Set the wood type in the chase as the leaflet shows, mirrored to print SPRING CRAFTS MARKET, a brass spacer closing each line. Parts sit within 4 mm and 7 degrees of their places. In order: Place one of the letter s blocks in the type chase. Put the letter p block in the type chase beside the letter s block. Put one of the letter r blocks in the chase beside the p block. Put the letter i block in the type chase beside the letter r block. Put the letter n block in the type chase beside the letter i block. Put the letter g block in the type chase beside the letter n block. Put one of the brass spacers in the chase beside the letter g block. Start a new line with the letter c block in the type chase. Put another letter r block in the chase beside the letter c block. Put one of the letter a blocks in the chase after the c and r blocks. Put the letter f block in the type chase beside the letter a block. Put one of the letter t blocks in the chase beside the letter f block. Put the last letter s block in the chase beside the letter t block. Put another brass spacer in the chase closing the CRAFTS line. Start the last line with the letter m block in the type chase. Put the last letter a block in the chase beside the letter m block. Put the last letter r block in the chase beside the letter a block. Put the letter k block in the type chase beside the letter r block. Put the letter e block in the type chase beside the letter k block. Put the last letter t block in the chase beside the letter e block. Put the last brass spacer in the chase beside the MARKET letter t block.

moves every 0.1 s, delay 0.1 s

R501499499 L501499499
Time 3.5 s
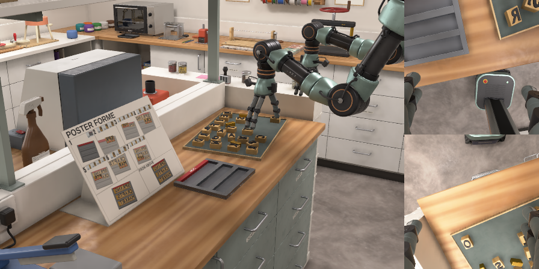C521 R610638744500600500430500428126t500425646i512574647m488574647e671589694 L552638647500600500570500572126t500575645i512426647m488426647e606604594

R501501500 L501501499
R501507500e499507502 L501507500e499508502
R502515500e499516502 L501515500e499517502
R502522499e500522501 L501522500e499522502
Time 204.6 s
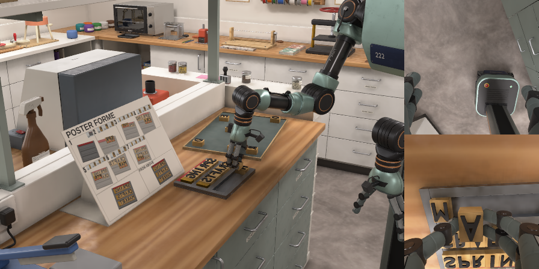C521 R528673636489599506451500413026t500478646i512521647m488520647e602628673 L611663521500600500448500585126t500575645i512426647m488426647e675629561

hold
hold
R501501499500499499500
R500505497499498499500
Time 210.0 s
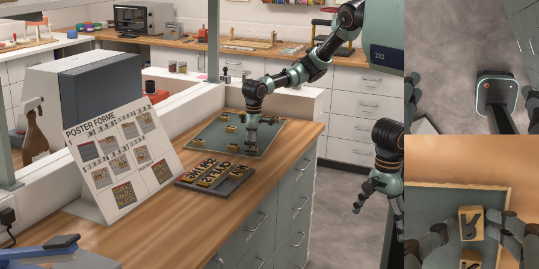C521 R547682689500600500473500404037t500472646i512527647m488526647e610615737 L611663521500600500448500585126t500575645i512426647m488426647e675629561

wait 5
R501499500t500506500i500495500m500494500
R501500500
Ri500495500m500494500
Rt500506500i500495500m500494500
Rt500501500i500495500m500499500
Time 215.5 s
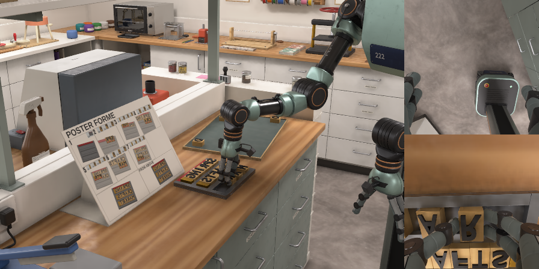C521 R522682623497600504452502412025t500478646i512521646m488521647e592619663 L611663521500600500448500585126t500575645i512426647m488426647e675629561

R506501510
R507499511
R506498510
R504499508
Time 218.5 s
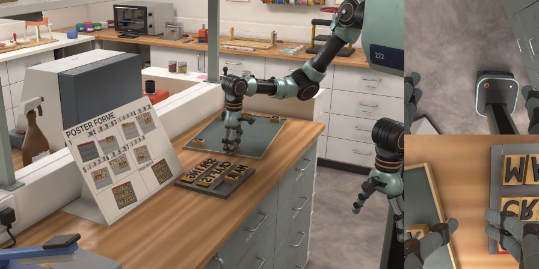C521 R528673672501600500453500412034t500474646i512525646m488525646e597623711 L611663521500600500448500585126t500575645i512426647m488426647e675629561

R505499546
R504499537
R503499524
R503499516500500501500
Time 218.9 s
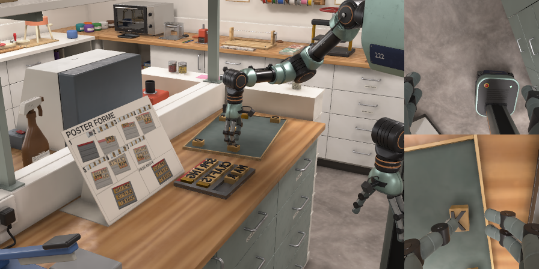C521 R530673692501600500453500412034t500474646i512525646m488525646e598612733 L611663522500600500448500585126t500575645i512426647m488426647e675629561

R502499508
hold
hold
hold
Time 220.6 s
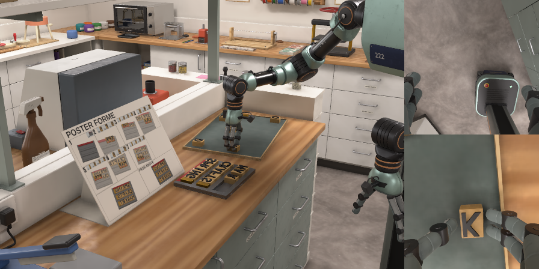C521 R530681696500600500453500412037t500473646i512527646m488526646e600613733 L611663521500600500448500585126t500575645i512426647m488426647e675629561

hold
R501499500
hold
Rt500505500i500496500m500496500
R501499500m500495500
R501500500t500505500i500495500
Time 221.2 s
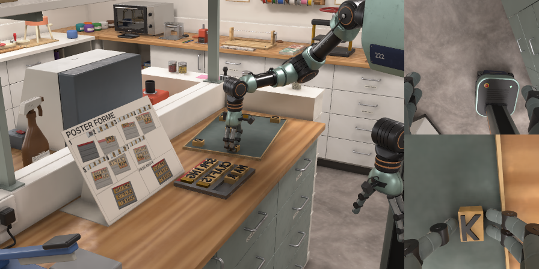C521 R530682696500600500453500412036t500473646i512526646m488526646e601614732 L611663521500600500448500585126t500575645i512426647m488426647e675629561

Rt500505500i500496500m500495500
Rt500503500i500496500m500495500
Rt500502499i500499500m500499500
Rt500506498i500497499m500497499
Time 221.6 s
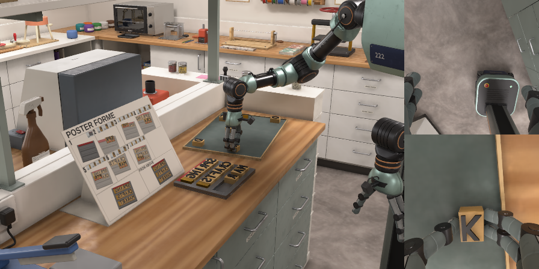C521 R530683696500600500453500412027t500478646i512522647m488522647e601614732 L611663521500600500448500585126t500575645i512426647m488426647e675629561

R501497500t500510496i500494498m500494498
R501494500i500493498m500493498
R502489500t500510497i500492498m500492498
R502485501
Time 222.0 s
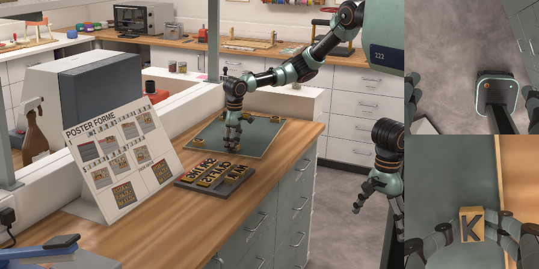C521 R530681696500600500453500412026t500479645i512522646m488522647e601614733 L611663521500600500448500585126t500575645i512426647m488426647e675629561

R501482501
R501482499
R500484494
R500488488
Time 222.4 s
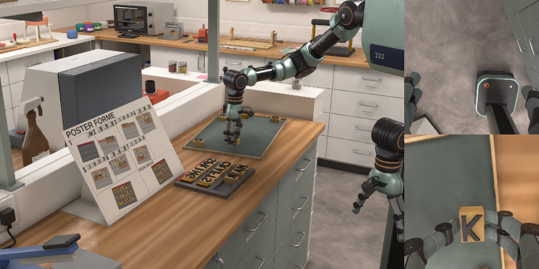C521 R530675696500600500453500412026t500479645i512522646m488521647e599610736 L611663521500600500448500585126t500575645i512426647m488426647e675629561

R498492478500500501500
R497497469501501501500
R495499458501501502500
R494499450501500502500
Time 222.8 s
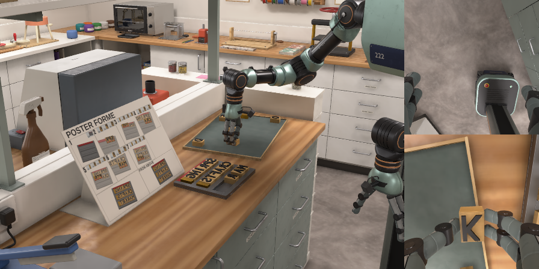C521 R529672685499600501453500412026t500479645i512522646m488521647e598615728 L611663522500600500448500585126t500575645i512426647m488426647e675629561

R493499444501500502500
R492499443502501503500
R492499442
R493499443501500503500
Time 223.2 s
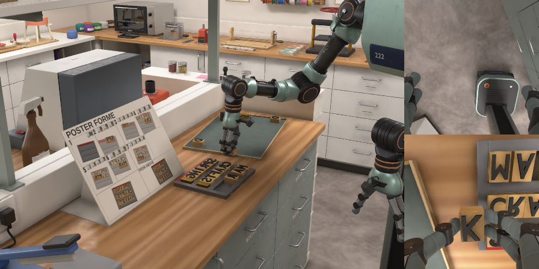C521 R525673662496600502452500412026t500479645i512522646m488521647e596625702 L611663521500600500448500585126t500575645i512426647m488426647e675629561

R493499443501500503500
R493499444501501503500
R493498444501501503500
R493499448501500503500
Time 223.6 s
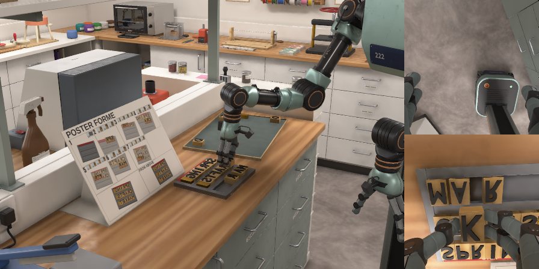C521 R521673637493600504451500413026t500479645i512522646m488521647e594625677 L611663521500600500448500585126t500575645i512426647m488426647e675629561

R494499455501500502500
R496499465
R497499477500500501500
R498499485500500502500
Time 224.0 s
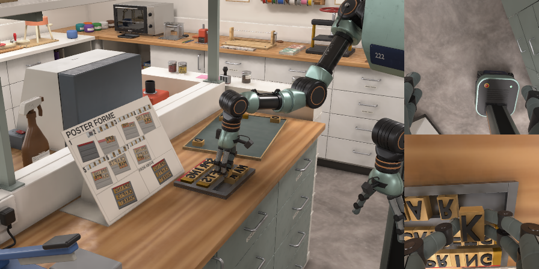C521 R518673619491599506451501413026t500479645i512522646m488521647e591618660 L611663521500600500448500585126t500575645i512426647m488426647e675629561

R500499493
hold
hold
R501499502
hold
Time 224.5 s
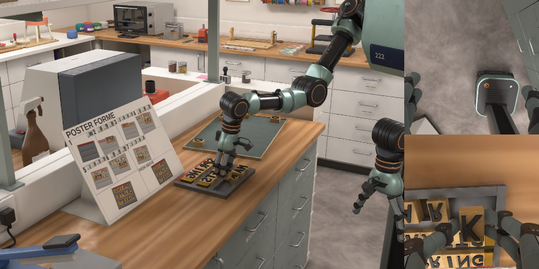C521 R518673616489599506451500413026t500479645i512522646m488521647e591616657 L611663521500600500448500585126t500575645i512426647m488426647e675629561

R501503503499500499500
R501507503498500499500
R501511503
R501513501499499500500
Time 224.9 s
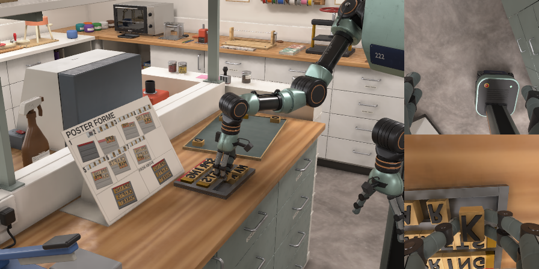C521 R518674617490599505451499413026t500479645i512522646m488521647e591616658 L611663521500600500448500585126t500575645i512426647m488426647e675629561

R501514501
R502512501
R503508500
R503503499500500499500
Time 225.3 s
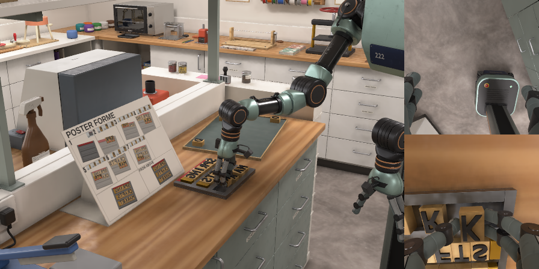C521 R518680617490599504452499412026t500479645i512522646m488521647e591617658 L611663521500600500448500585126t500575645i512426647m488426647e675629561

R501502500497500495500
R499503502495500492500
R501504505495500492500
R503503508497500495500
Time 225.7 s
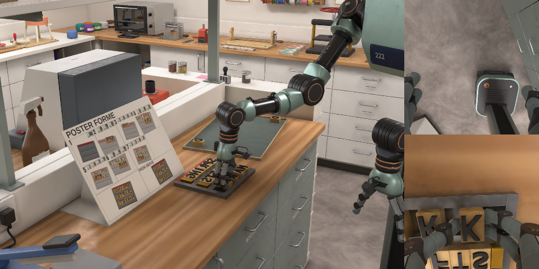C521 R518682617497600500452499412026t500479645i512522646m488521647e587615659 L611663521500600500448500585126t500575645i512426647m488426647e675629561

R506501510
R507499512
R506499511
R505499508
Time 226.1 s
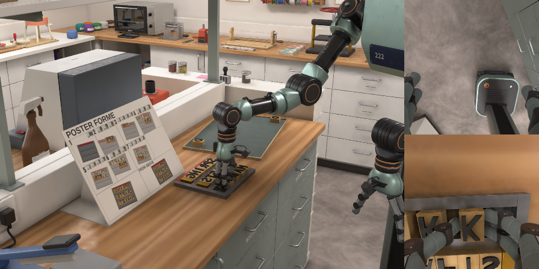C521 R520683620501600498452498412026t500479645i512522646m488521647e588616662 L611663521500600500448500585126t500575645i512426647m488426647e675629561

R503499504
Rm500491497
hold
hold
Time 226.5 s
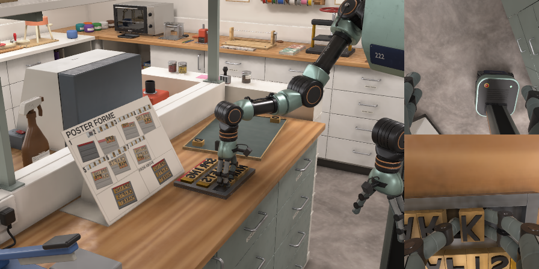C521 R521683622501600498452499412026t500479645i512522646m488521647e589618664 L611663521500600500448500585126t500575645i512426647m488426647e675629561

Rt500507498i500494498m500494498
R501498501t500502499i500498499m500498499
Rt500499500i500501500m500501500
R501497501t500498500i500502500m500502500
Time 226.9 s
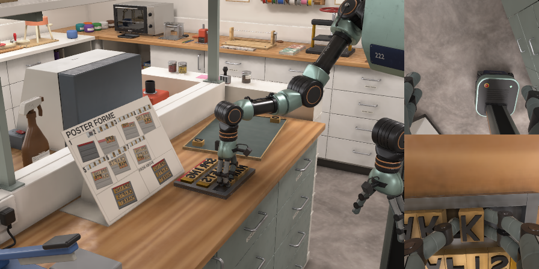C521 R521683622501600498452499412027t500478646i512522646m488522646e589618664 L611663521500600500448500585126t500575645i512426647m488426647e675629561

R501495501t500497500i500504500m500504500
R501492501i500503500m500503500
R501485500t500498500i500502500m500502500
R501479501500501500500
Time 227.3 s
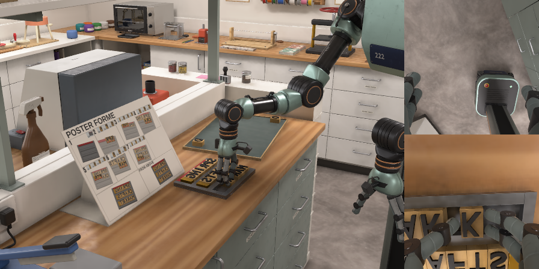C521 R521681623501600498452499412033t500475646i512525646m488525647e589618664 L611663521500600500448500585126t500575645i512426647m488426647e675629561

R501478506500502500500t500499500
R500483514500504500500
R499489525500506500500
R498494536500509500500
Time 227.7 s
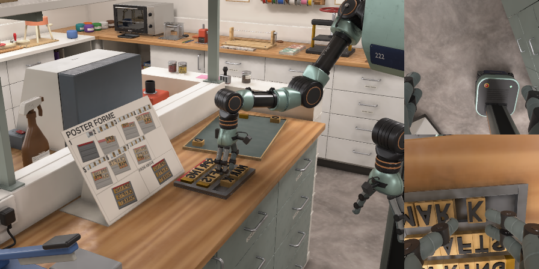C521 R521673626501600498448498415034t500474646i512525646m488525647e590619666 L611663521500600500448500585126t500575645i512426647m488426647e675629561

R497497548500513500500
R497499558501515500500
R497499563501517500500
R497499564500517500500
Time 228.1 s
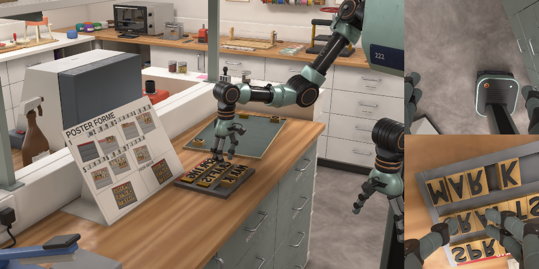C521 R519672647500600498433499426034t500474646i512525646m488525647e590623682 L611663521500600500448500585126t500575645i512426647m488426647e675629561

R496499565500518500500
R496499566500518500500
R496499565500517500500
R497499566500517500500
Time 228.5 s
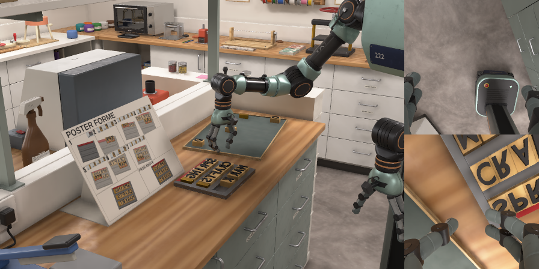C521 R518672674499600498416499446034t500474646i512525646m488525647e590621706 L611663521500600500448500585126t500575645i512426647m488426647e675629561

R497499566501518500500
R497499564501518500500
R496499565500518500500
R497499563500517500500
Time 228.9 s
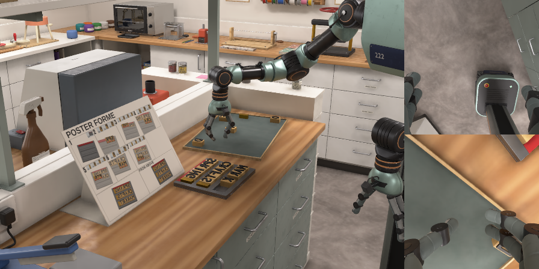C521 R516673702499600499405499469034t500474646i512525646m488525647e591611728 L611663522500600500448500585126t500575645i512426647m488426647e675629561

R497499565501517500500
R497498563500517500500
R497498562500517500500
R497498559501516500500
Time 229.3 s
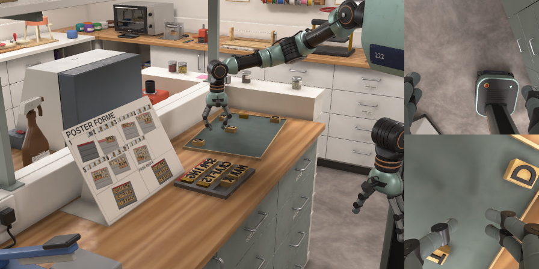C521 R514673729500600499400500495034t500474646i512525646m488525647e591598742 L611663522500600500448500585126t500575645i512426647m488426647e675629561

R498499550501514500500
R499498539500511500500
R500498528501508500500
R500499518501505500500
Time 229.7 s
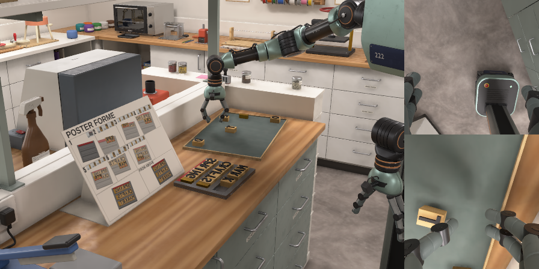C521 R513672749500600499401500514034t500474646i512525646m488525647e590592745 L611663522500600500448500585126t500575645i512426647m488426647e675629561

R501499508
hold
hold
hold
hold
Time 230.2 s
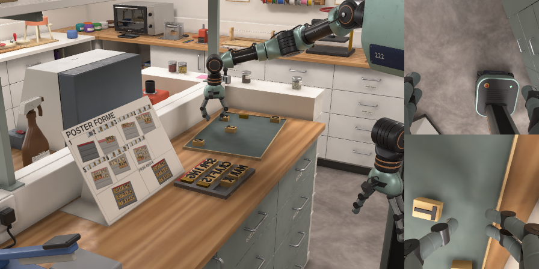C521 R513673753500600500401500517034t500474646i512525646m488525647e589592744 L611663521500600500448500585126t500575645i512426647m488426647e675629561

hold
R502498499
hold
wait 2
B499497495
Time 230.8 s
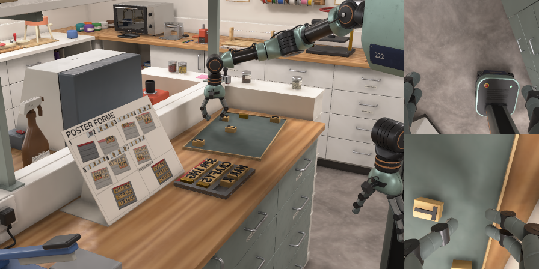C521 R513673753500600500401500516034t500474646i512525646m488525647e589592744 L611663521500600500448500585126t500575645i512426647m488426647e675629561

B496488481
B492478465
B490472457
B491475461
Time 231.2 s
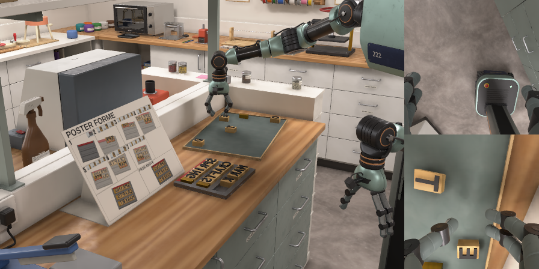C521 R518671764500600501402500522034t500474646i512525646m488525647e593592754 L603664528500600501452499588126t500575645i512426647m488426647e670629566

B495484476
hold
hold
hold
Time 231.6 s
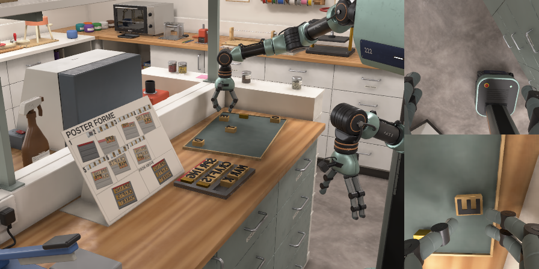C521 R525673787500600499404500529034t500474646i512525646m488525647e600591768 L593662545500600499459501591126t500575645i512426647m488426647e662629574

hold
hold
hold
hold
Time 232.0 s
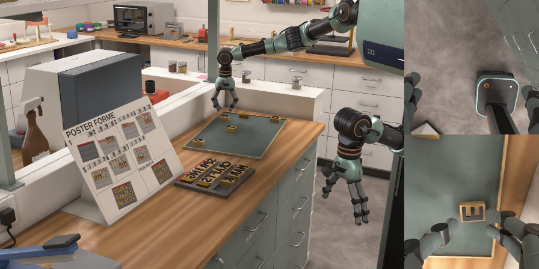C521 R526672784500600500404500529034t500474646i512525646m488525647e600592767 L593663543500600500459500591126t500575645i512426647m488426647e662629574

hold
hold
hold
R501501499t500495500i500505500m500505500
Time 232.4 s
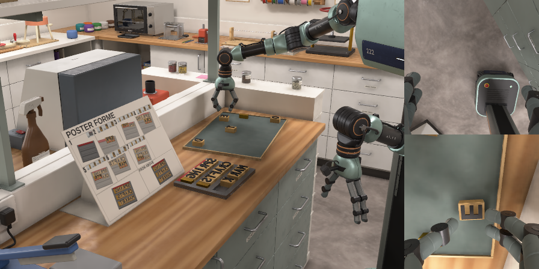C521 R525672785500600500404500529034t500474646i512525646m488525647e600592767 L593663543500600500459500591126t500575645i512426647m488426647e662629574

R501504499t500492500i500507500m500507500
R501507498t500493500
R501509498m500504500
R501511498
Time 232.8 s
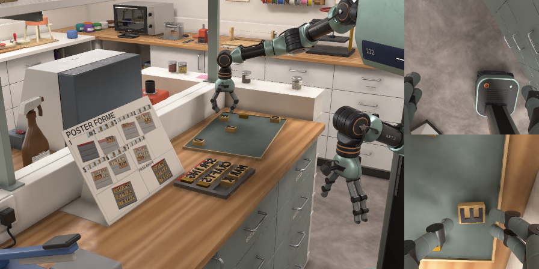C521 R525675784500600500404500529047t500467646i512531647m488531647e600593766 L593663544500600500459500591126t500575645i512426647m488426647e662629574

R501513498
R502511499
R502507499
R501502500
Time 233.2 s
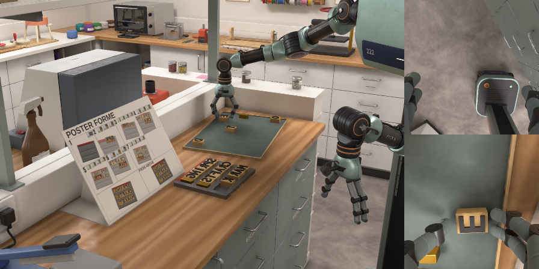C521 R525680784500600500404500529049t500466646i512532647m488532647e598597762 L593663543500600500459500591126t500575645i512426647m488426647e662629574

hold
hold
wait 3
R502498501
hold
